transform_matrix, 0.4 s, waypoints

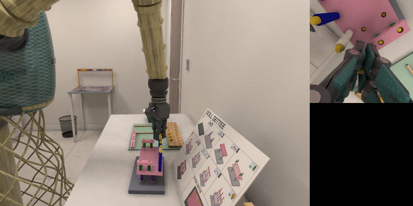R 642 -252 138, 3 -1 -100, -36 93 -2, 3. Base. Camera 412 -1042 493, 25 94 -25, 97 -25 0
matrix: -0.933 -0.358 0.027 0.642 -0.359 0.933 -0.008 -0.252 -0.022 -0.017 -1.000 0.138; gripper: 0.003
base: 0.000 0.000 0.000

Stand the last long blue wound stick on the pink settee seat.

matrix: -0.986 0.166 0.001 0.643 0.166 0.986 -0.002 -0.253 -0.001 -0.002 -1.000 0.138; gripper: 0.001
